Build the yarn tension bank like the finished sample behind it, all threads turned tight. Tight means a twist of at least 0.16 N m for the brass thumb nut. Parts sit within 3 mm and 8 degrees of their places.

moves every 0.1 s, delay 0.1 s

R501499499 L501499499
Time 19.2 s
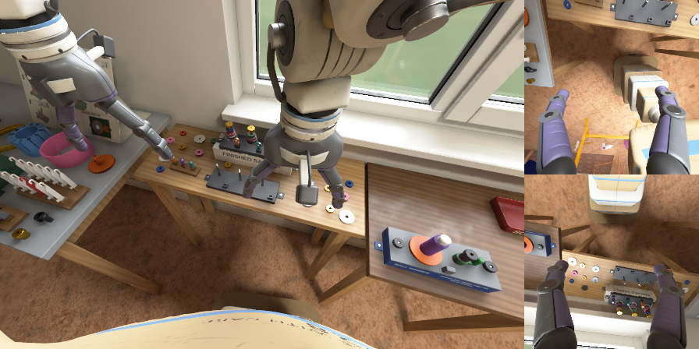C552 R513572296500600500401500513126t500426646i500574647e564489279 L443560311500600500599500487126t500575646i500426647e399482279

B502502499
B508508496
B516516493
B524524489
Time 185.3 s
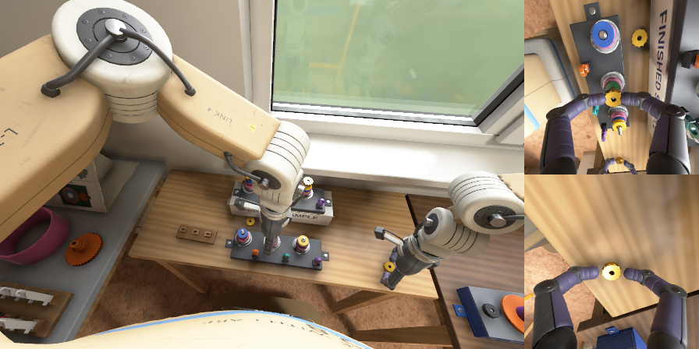C552 R582644285500600499561500579033t500475630i500524630e622540274 L507628301500600500534501594018t500520630i500485630e464525306

L505498499500554499500e502501499
L505498499500554499500e502500499
L504498499500555499500e502502499
L504499498500556499500e502501499
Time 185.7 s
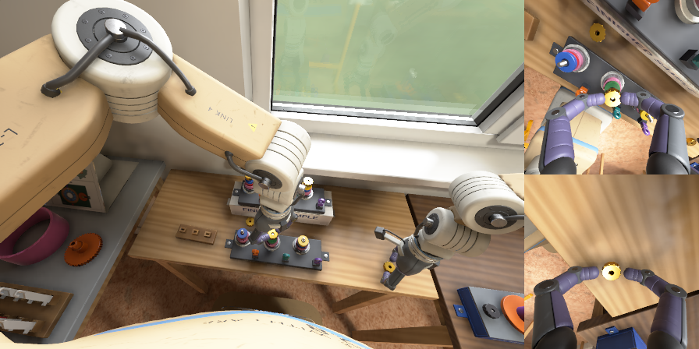C552 R582643285500600499561500579033t500475630i500524630e622539274 L507628301499600500595501531018t500519630i500484631e464525305

L504499498500554499500e502502499
L504498498500555499500e499503501
L504498498500554499500e500500500
L504498498500555499500e500501500
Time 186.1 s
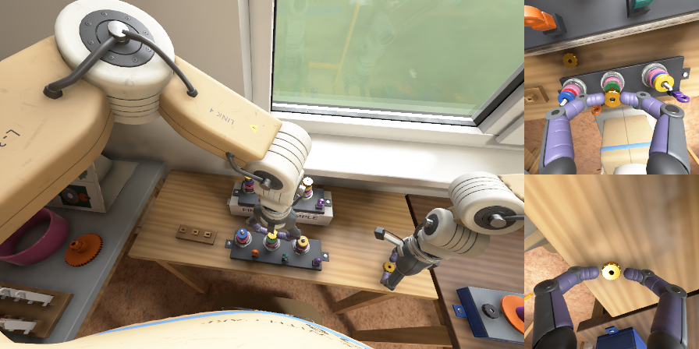C552 R582644285500600499561500579033t500475630i500524630e622540274 L507628301499600500593501463018t500519630i500484631e464525305

L503499498500554499500t500484490i500529479e502501499
L503499498499554500500e500502501
L503499497499554500500
L503499498500551499500
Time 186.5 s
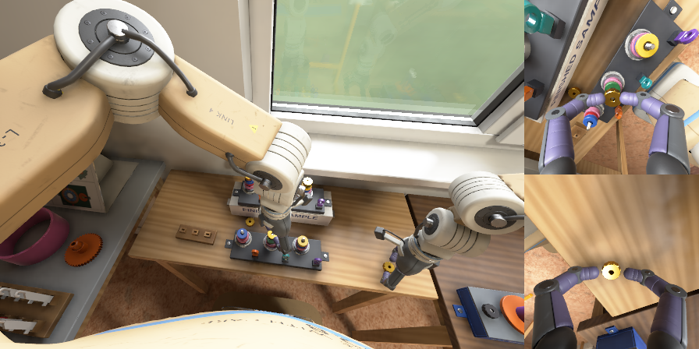C552 R582644285500600500562500579033t500475630i500524630e622539274 L507628301499600501537501407018t500519630i500484630e464525305

L502499498500532499500
hold
hold
hold
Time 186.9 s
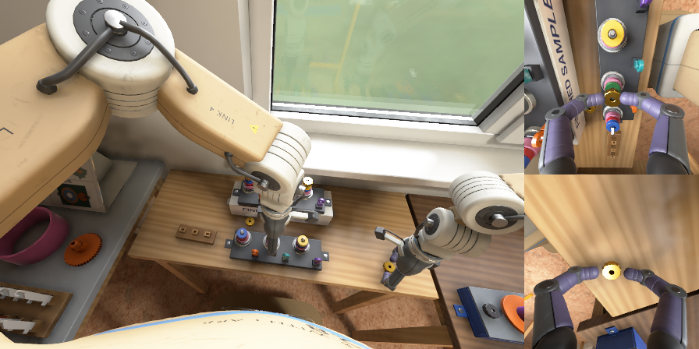C552 R582643285500600499561501579033t500475630i500524630e622539274 L507628301500600501490501401018t500519630i500484630e465522304

L502499498500497500500t500491495i500517491
L502499498500491500500t500499500i500501500
L502499498500474499500t500502500i500498500
L501499498500456499500t500504500i500496500
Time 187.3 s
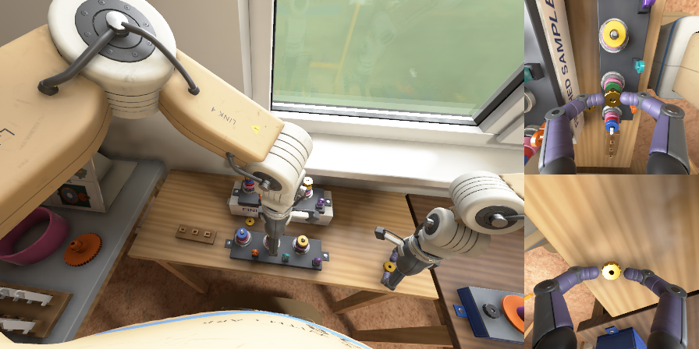C552 R582643285500600499561501579033t500475630i500524630e622539274 L507628301499600501499501400020t500520630i500483631e465524305

L499499498500447499500t500506500i500494500
L498499498500446499500t500503500i500494499
L498499499500446499500t500501500
L499499499500446500500t500498500i500499499
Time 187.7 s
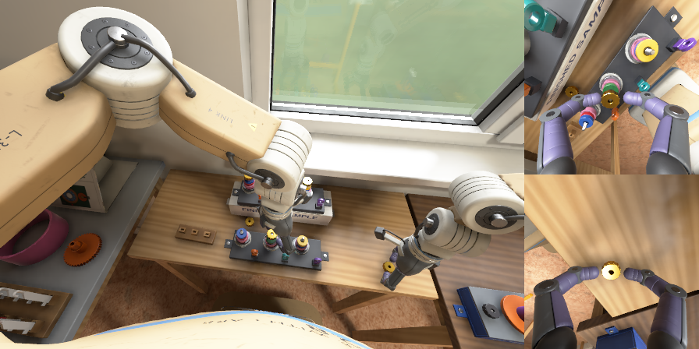C552 R582643285500600499561501579033t500475630i500524630e622539274 L508628301500600500568500427031t500525630i500477631e462529307

L499499499500446500500i500501500
L499499499500446500500t500499500
L499499499500447500500
L499498498500446500500e501503500
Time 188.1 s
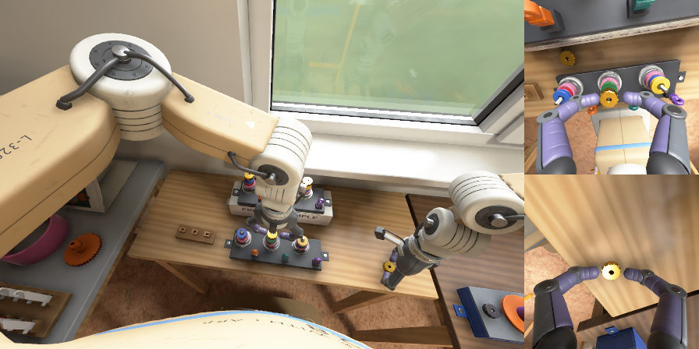C552 R582643285500600499561501579033t500475630i500524630e622539274 L508628301500600500600500497030t500523630i500477631e460535308

L499498498501447500500e502499499
L499499499501447500500i500501500e501499499
L499499499500446499500e501501501
L499499499500447499500e500498500
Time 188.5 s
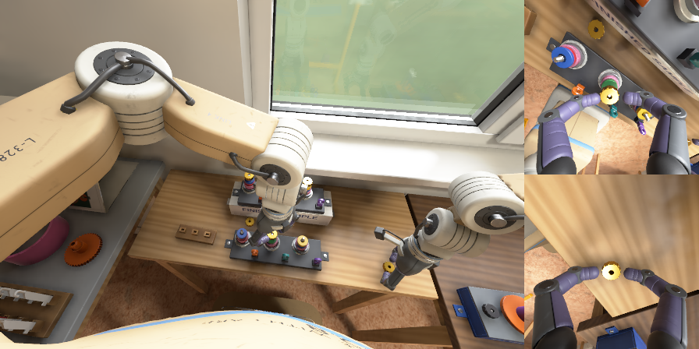C552 R582643285500600499561500579033t500475630i500524630e622539274 L508628301500600500579500561029t500523630i500477631e460534308

L499498499500446500500
L499498499500447500500e502502500
L499499499500447500500e500500499
L499499499500447499500e500498500
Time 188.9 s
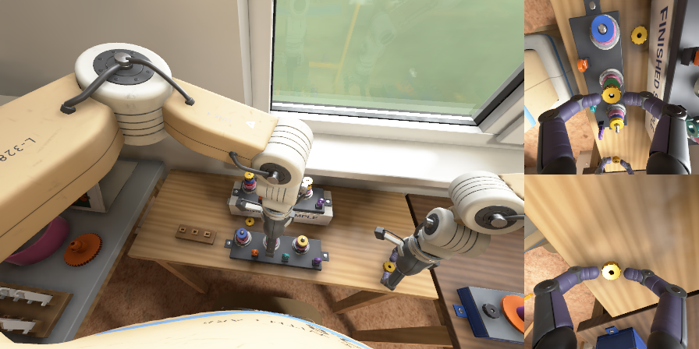C552 R582643285500600499561501579033t500475630i500524630e622539274 L508627301500600500512500599029t500523630i500478631e460534308

L499499499500446499500
L499499499500447500500e502502500
L499499500500447500500e501498499
L499499499500446500500e501498499
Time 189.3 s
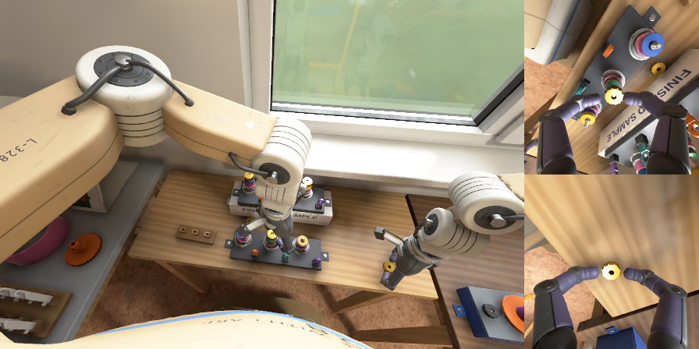C552 R582643285500600499561501579033t500475630i500524630e622539274 L508627301500600500431500573029t500523630i500478631e460534308

L499498499500446499500e501497500
L499499499500447499500
L499499499500447500500e502502500
L499499499500450500500e502498499
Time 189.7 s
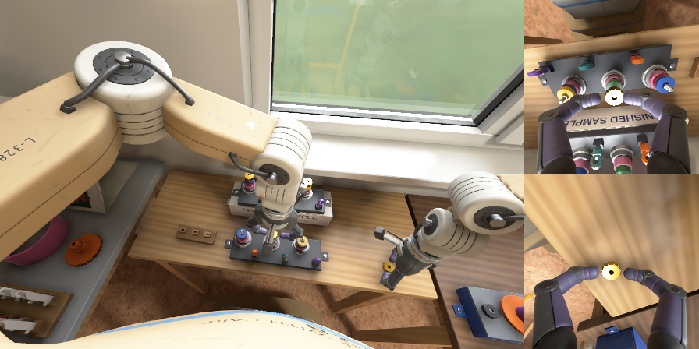C552 R582644285500600499562500579033t500475630i500524630e622540274 L508628301500600500401500512029t500524630i500478631e460535308

L500498499500469500500t500499500
L500498499500489500500
hold
L499499499t500498499
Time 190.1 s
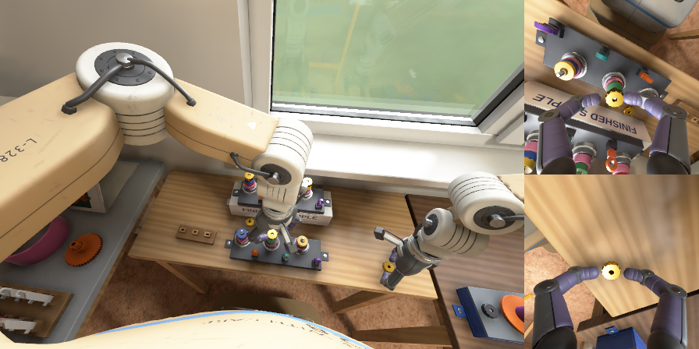C552 R582644285500600499562500579033t500475630i500524630e622540274 L508628301500600500406500465029t500524630i500478631e461535308

Lt500499499i500505500
L499499499501503499500
L499499499500505499500i500505500
L499498499500504500500i500505500
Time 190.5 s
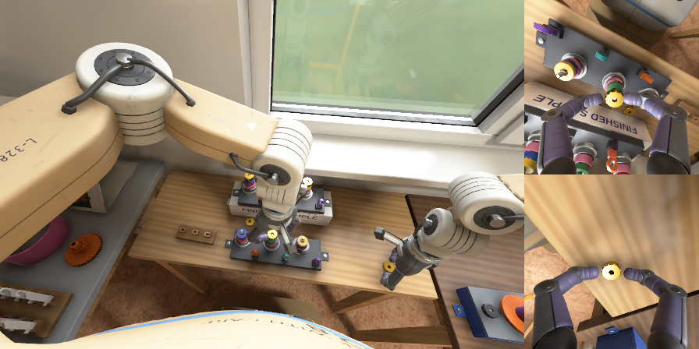C552 R582644285500600499561501579033t500475630i500524630e622540274 L508628301500600501405501468026t500524630i500481631e460535308

Li500505500
Li500505500
L499499499500504500500i500505500
L499499499500523500500t500492497i500510494
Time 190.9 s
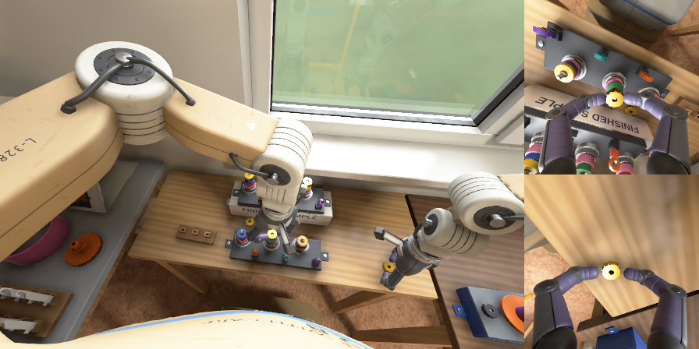C552 R582644285500600499561501579033t500475630i500524630e622540274 L508628301500600500405500470022t500524630i500485631e461534308

L499499499500543500500t500484492i500520486
L498499500500553500500t500479488i500526479
L499499500500555500500e505486497
L500499501501556500500t500478488i500528479
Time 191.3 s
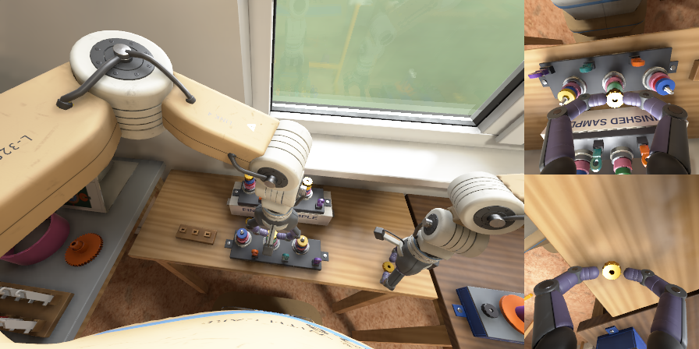C552 R582644285500600499561500579033t500475630i500524630e622540274 L508628300500600500409500541019t500522630i500487630e462530307

L500498502501555500500
L501499502500555500500
L502499502500556500500e504493497
L503499502500556500500e502499499
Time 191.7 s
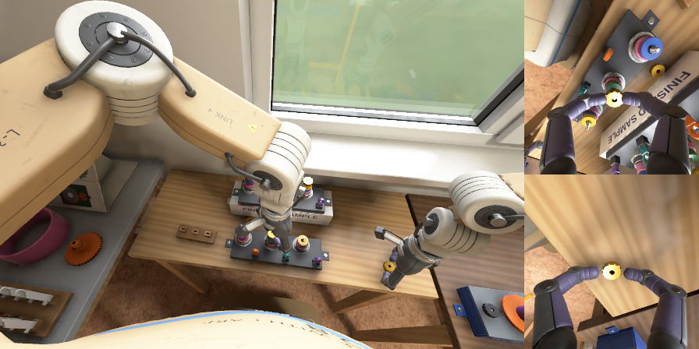C552 R582643286500600499561500579033t500475630i500524630e622539274 L507628300500600500456500590019t500521630i500486631e464526306

L504499502500556500500
L504499502501555500500e503501499
L505499501501556499500e501501500
L505499500500556499500e502502499
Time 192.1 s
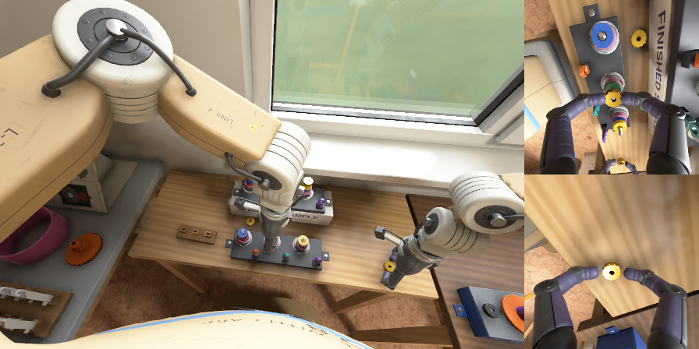C552 R582644286500600499562500579033t500475630i500524630e622540274 L507628301499600500536500593019t500520630i500485631e464525306

L505499499500556500500e503503499
L505500499500556500500e503502499
L505500498500552499500e501503500
L505499497500533499500e501504500
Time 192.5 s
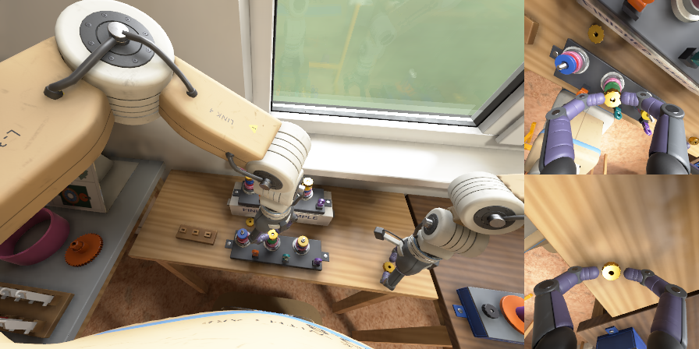C552 R582644285500600499561500579033t500475630i500524630e622539274 L507628301499600500593501538019t500519630i500484631e464525305

L505500497500512499500
hold
hold
L504500497500515499500
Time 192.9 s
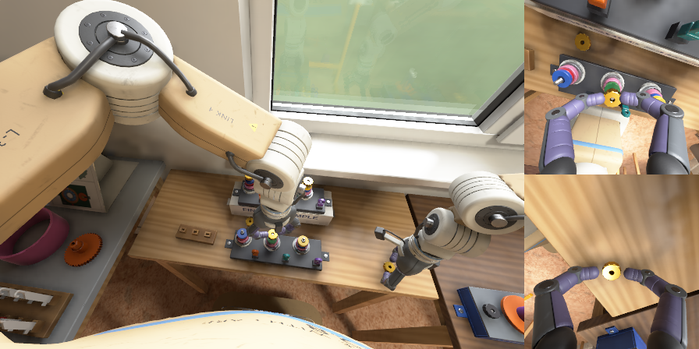C552 R582643285500600499561500579033t500475630i500524630e622539274 L507628301499600500598501519019t500519630i500483631e464525306

L504499497500527499500
L504499497500520499500e502501499
L504500497500508499500
hold
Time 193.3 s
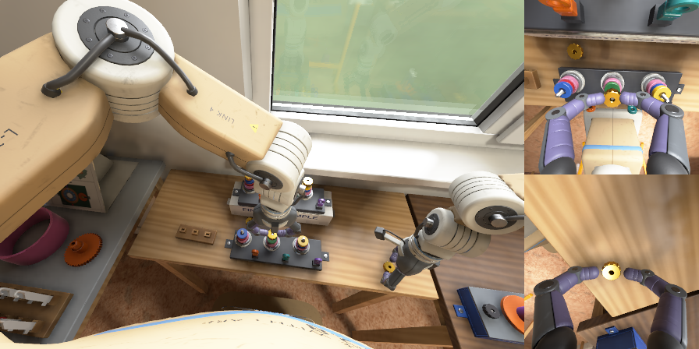C552 R582643285500600499561500579033t500475630i500524630e622539274 L507628301499600500600501494019t500519630i500483631e464524305

hold
L504499497500514499500e500505501
L504499497500527499500e500504501
L503500497500520499500
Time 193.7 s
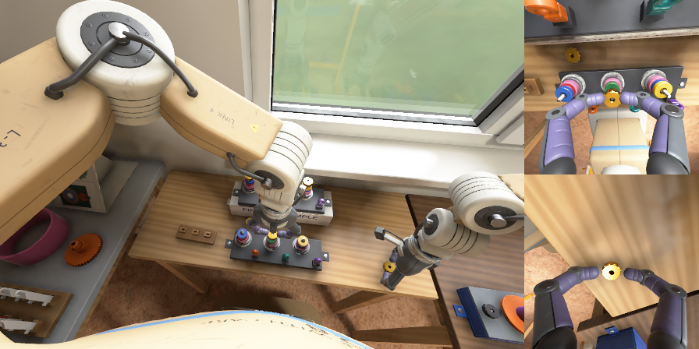C552 R582644285500600499562500579033t500475630i500524630e622540274 L507628301499600501598501480019t500519630i500483631e464526305

hold
hold
Lt500483488i500531477
L503499497499503499500
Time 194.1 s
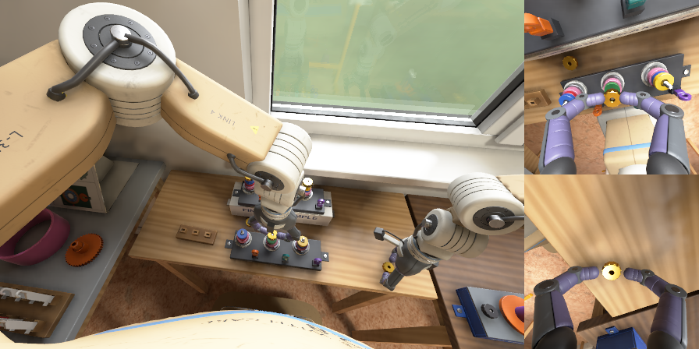C552 R582644285500600499561500579033t500475630i500524630e622540274 L507628302499600501595501468019t500519630i500483631e464526305

L503499497499515499500
L503500497500525499500e498504502
L503500497500520499500
hold
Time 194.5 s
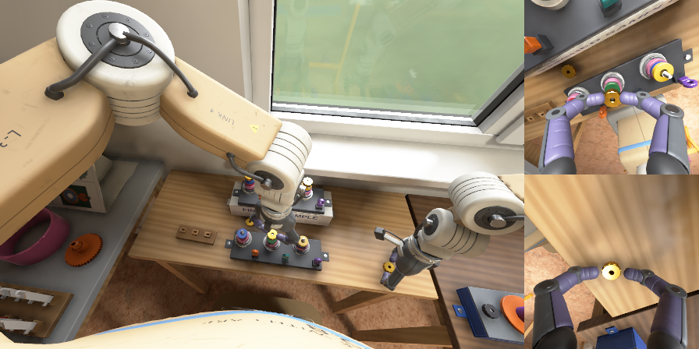C552 R582643285500600499561500579033t500475630i500524630e622539274 L507628302499600501585501447019t500519630i500483631e464525305

hold
hold
L503499497500514499500
L503499497499526499500
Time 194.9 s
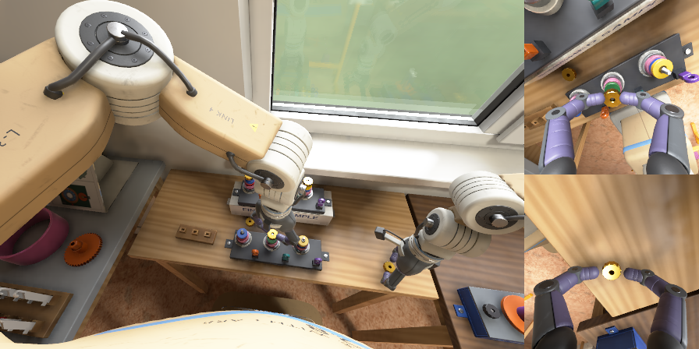C552 R582643285500600499561500579033t500475630i500524630e622539274 L507628301499600501579501438019t500519630i500484631e464525305

L503499497499521499500
L502499497
hold
L502499497500500499500
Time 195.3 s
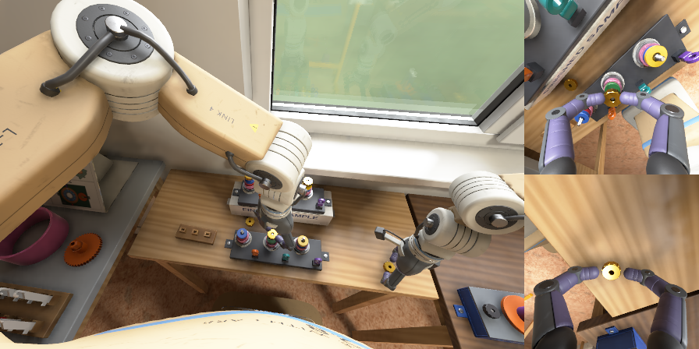C552 R582643285500600499561501579033t500475630i500524630e622539274 L507627301499600500566501425019t500519630i500484631e464524305

L502499497500502499500
L502499497500514499500e498505502
L502499497499525499500
L502499497499520500500
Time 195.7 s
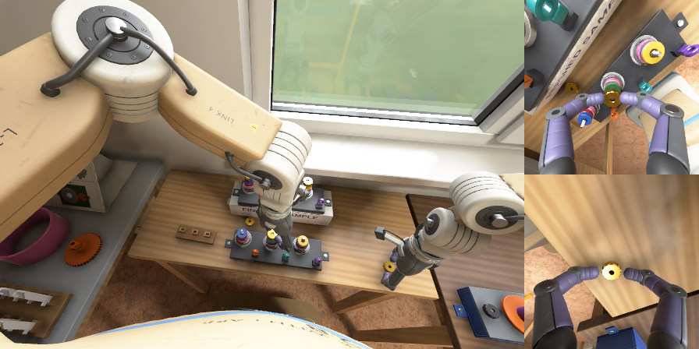C552 R582643285500600499561501579033t500475630i500524630e622539274 L507627301500600501555501416019t500519630i500484631e464524305

hold
hold
L502499497500500499500
hold
L502499497500503499500
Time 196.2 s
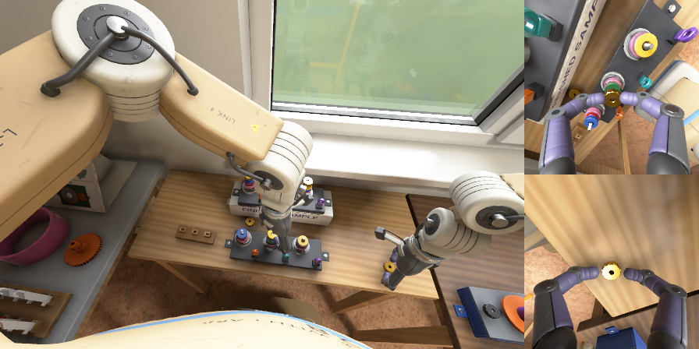C552 R582643285500600499561500579033t500475630i500524630e622539274 L507627301499600501544501410018t500519630i500484631e465524305

L502499497499515499500
L502499497499525499500
L502499497500519499500
L502499497500507499500i500531476
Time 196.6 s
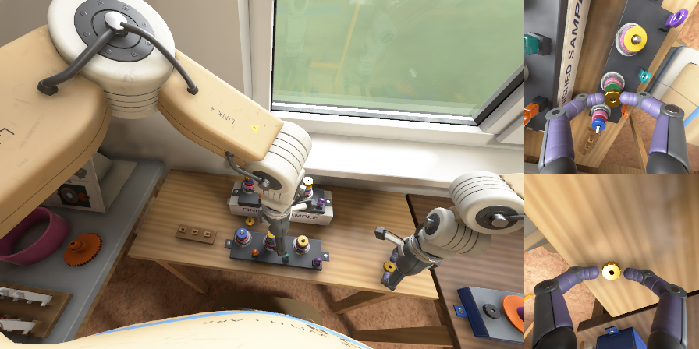C552 R582643285500600499561501579033t500475630i500524630e622539274 L507627301500600501521501402018t500519630i500484631e465522304

hold
hold
L502499498499516500500e499506502
L502499498499530500500
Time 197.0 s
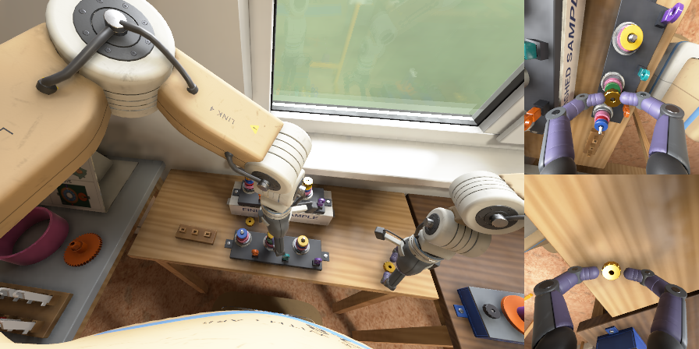C552 R582643285500600499561500579033t500475630i500524630e622539274 L507628301500600500510501401018t500519630i500484631e465523304

L501499498500523500500
hold
L501499498
hold
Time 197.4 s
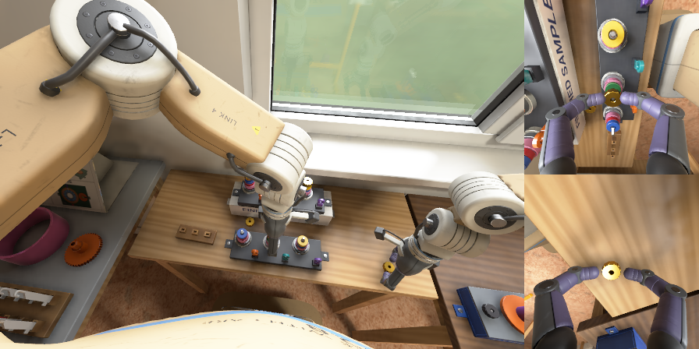C552 R582644285500600499561501579033t500475630i500524630e622540274 L507628301499600501490501401018t500520630i500484631e465523304

Lt500486492i500525484
L501499498500497499500t500495498i500510496
L501499498500491499500t500501500i500499500
L501499498500474499500t500503500i500497500
L500499498500458499500t500506500i500495500
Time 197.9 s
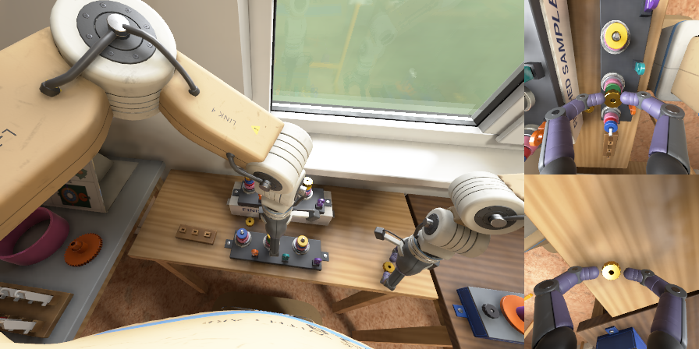C552 R582644285500600499561501579033t500475630i500524630e622540274 L508628301500600501500501400020t500520630i500483632e465523304

L498500498500450499500i500493499
L498499499500448500500t500501500
L498499499500449500500i500496499
L499499499500448500500i500499500
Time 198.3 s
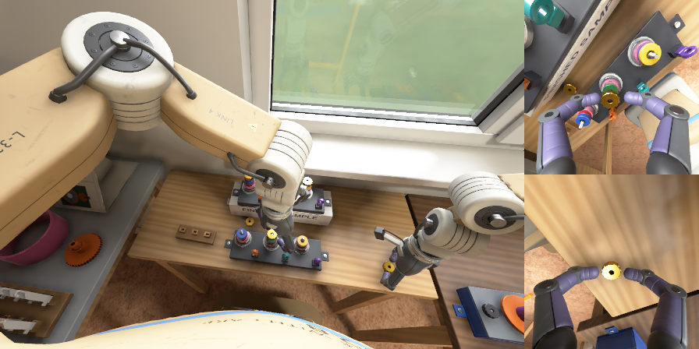C552 R582644285500600499561500579033t500475630i500524630e622540274 L508628301500600500566500425031t500525630i500477631e463528306

L499499499500448499500i500501500
L499499499500448499500
L499499499500449500500
L499499498500449500500i500501500e500505500
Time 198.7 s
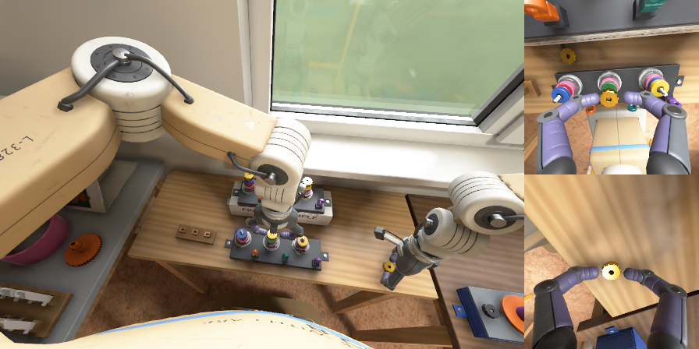C552 R582644285500600499561500579033t500475630i500524630e622539274 L508628301500600500600500501031t500524630i500476631e460535308

L499499498500448500500i500502500e502502500
L499499498500448500500e501498499
L499498499500448500500
L499498499501448500500e502499499
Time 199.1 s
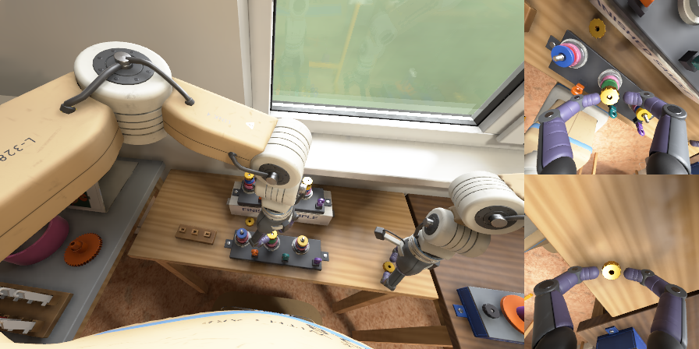C552 R582644285500600499561501579033t500475630i500524630e622540274 L508628301500600500578500563029t500524630i500478631e460535308

L499499499500448500500i500500499e500499499
L499499499500448500500e500499499
L499499499500448500500i500499500e500500499
L499499499500452500500e501498499
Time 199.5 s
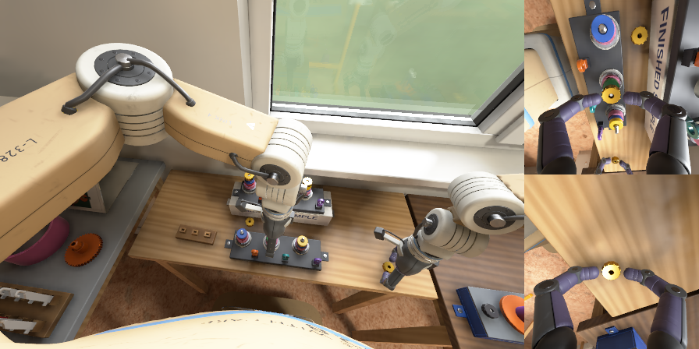C552 R582644285500600499562501579033t500475630i500524630e622540274 L508629301500600500502500600029t500524630i500478630e460535308

L499499499500470499500
L499499499500489500500
hold
hold
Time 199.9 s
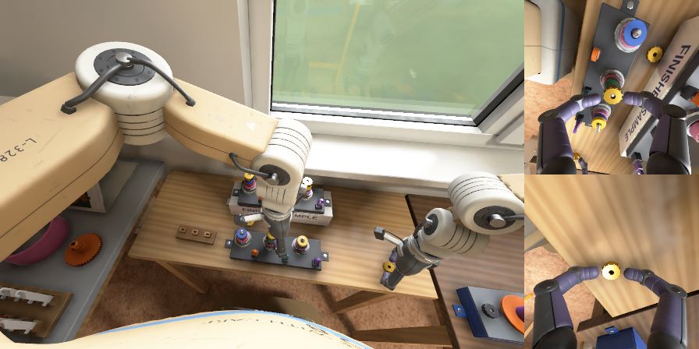C552 R582644285500600499561500579033t500475630i500524630e622540274 L508628301500600500475500597029t500524630i500477631e461535308

L499499499501503499500t500495500i500505500
L499499499501505499500
L499498499500504500500i500505500
Lt500502499i500505500
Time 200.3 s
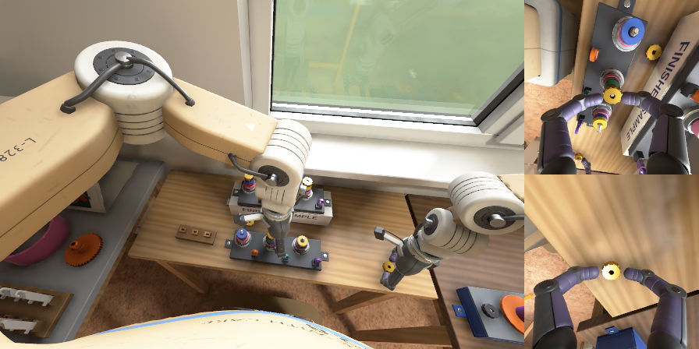C552 R582644285500600499561501579033t500475630i500524630e622540274 L508628301500600500480500598022t500520631i500481631e461534308

Li500505500
L499499499500504500500t500497497i500506497
L498499499500524500500t500488494i500516490
L498499500500540500500t500485493i500520487
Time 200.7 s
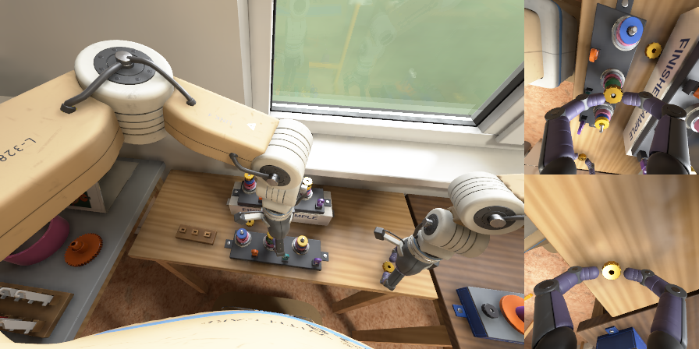C552 R582644285500600499561501579033t500475630i500524630e622540274 L508628301500600500495500600019t500520629i500484630e461533308

L498499500500531500500t500489495i500516490
Lt500488494i500520487
L499499500501502500500t500487493i500522485
Lt500485491i500525482
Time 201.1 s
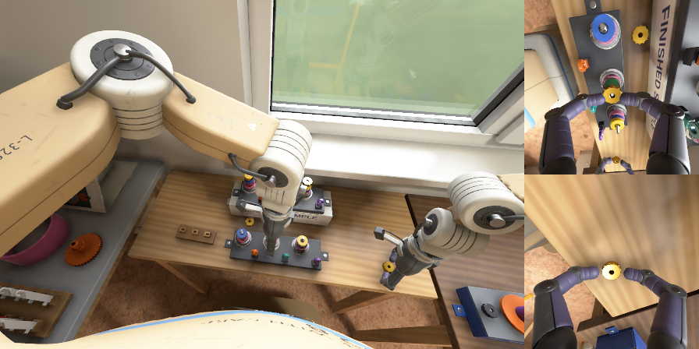C552 R582644285500600499561500579033t500475630i500524630e622540274 L508628301500600500522500598018t500519629i500484630e461532307

Lt500483490i500527480
L499499501500504500500
L499499501500523500500
L498499501500540500500
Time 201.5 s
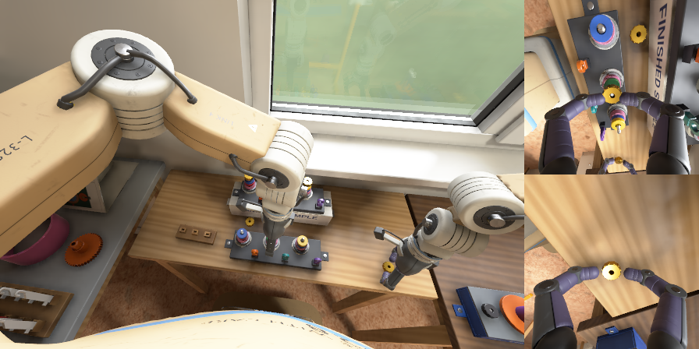C552 R582644285500600499561500579033t500475630i500524630e622540274 L508628301500600500535500594018t500518629i500483630e462531307

L499499501500532500500
hold
hold
hold
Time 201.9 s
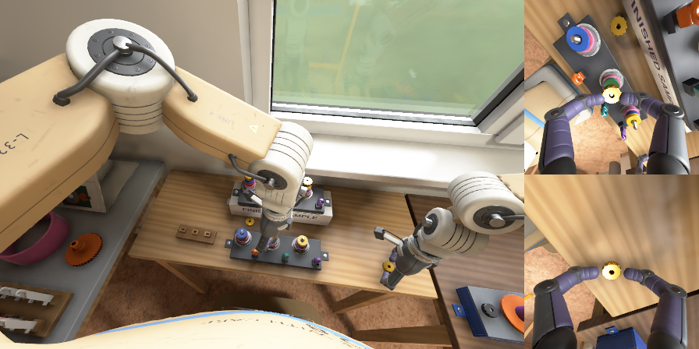C552 R582644286500600499561500579033t500475630i500524630e622540274 L508628301500600500560500580018t500518629i500483631e463529307

L499499502500523500500e503491498
L499499502500542500500
L499499502500533500500
hold
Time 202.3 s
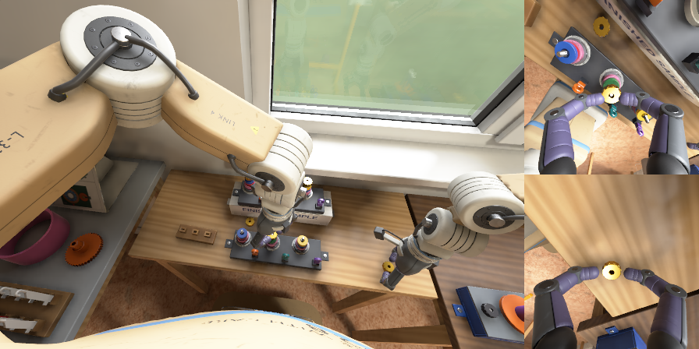C552 R582644286500600499561500579033t500475630i500524630e622540274 L507628300499600500586501551018t500518629i500483631e464526306

L500499503501502499500
hold
hold
L500499503500523500500e499502501
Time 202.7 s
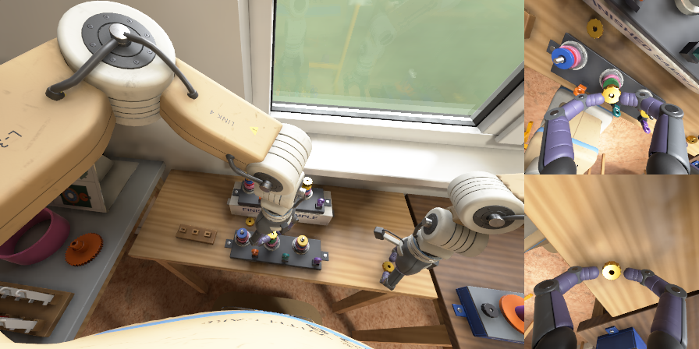C552 R582644286500600499561500579033t500475630i500524630e622540274 L507628300500600500587500549018t500518629i500483631e464526306

L500499503500542500500
L501499503500533500500
hold
L502499504501502499500
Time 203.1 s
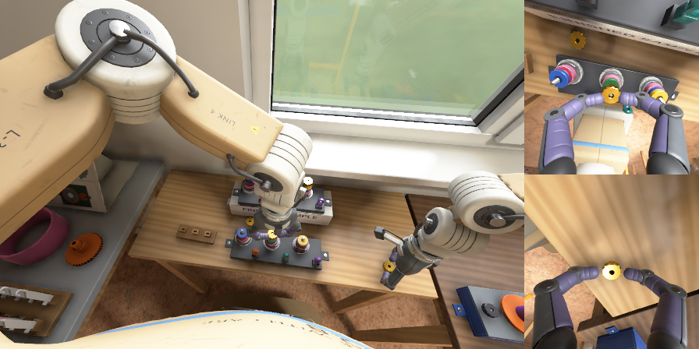C552 R582644286500600499561500579033t500475630i500524630e622540274 L507628300499600500599501510018t500517629i500482631e465525306

hold
hold
L502499504500523499500e498504502
L502499504500542499500e497503502
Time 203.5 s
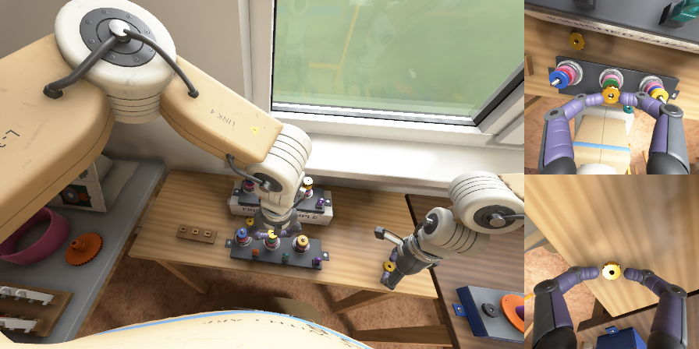C552 R582644286500600499562500579033t500475630i500524630e622540274 L507628300499600500600501505018t500517629i500482631e465525306

L502499504501532499500e500503500
hold
L504499504500502500500
hold
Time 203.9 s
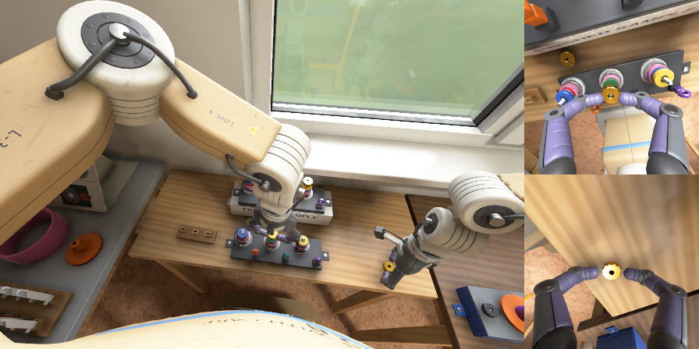C552 R582644286500600499561500579033t500475630i500524630e622540274 L507628300499600500595501469018t500517629i500482631e464526306

hold
L504499504501523499500e498503502
L504499504501542499500
L504499504500533499500
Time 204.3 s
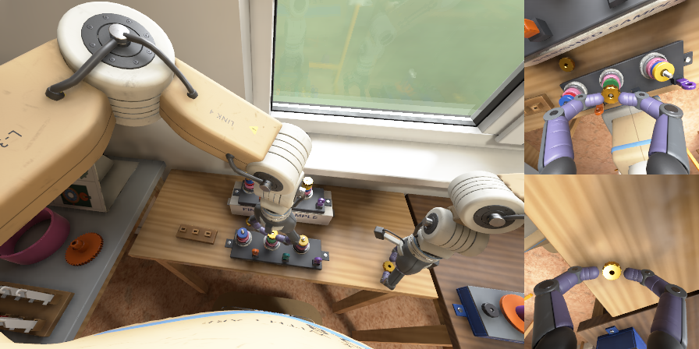C552 R582643286500600499561500579033t500475630i500524630e622539274 L507628301499600500586501449018t500517629i500482631e464526306

L505499503500513499500
hold
hold
L506499503500523499500e501504500
